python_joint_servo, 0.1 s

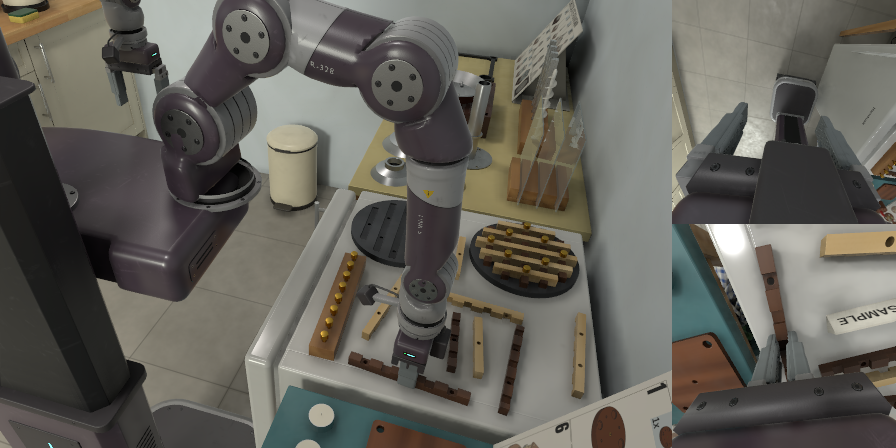R joints 96 37 49 88 2 6 -1, 30 -507 20, 0 0 -100, 99 -10 0, 13. L joints -7 15 20 115 0 30 7, 386 147 231, 0 0 -100, 0 -100 0, 94. Torso joints 834. Base. Camera -475 -504 704, 76 19 -62, 27 -96 3
right.servo_j([1.668, 0.647, 0.858, 1.533, 0.027, 0.106, -0.019])
right.gripper.move(0.013)
left.servo_j([-0.123, 0.269, 0.341, 2.000, 0.002, 0.531, 0.121])
left.gripper.move(0.094)
torso.move(0.834)
base.move(0.000, 0.000, 0.000)

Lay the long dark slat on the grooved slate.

right.servo_j([1.668, 0.629, 0.857, 1.546, 0.026, 0.113, -0.018])
right.gripper.move(0.000)
left.servo_j([-0.123, 0.269, 0.341, 2.000, 0.002, 0.531, 0.120])
